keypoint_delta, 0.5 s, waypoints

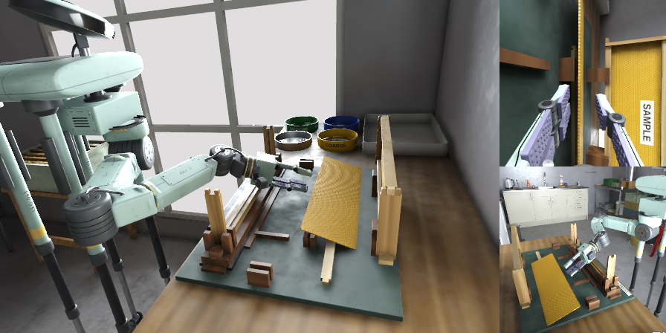R 111 438 859, 94 34 1, 34 -93 -11, 34. Base. Camera 514, -4 41 91, 99 10 0

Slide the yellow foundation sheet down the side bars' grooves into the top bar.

R515506494502495500498506501 B500500500
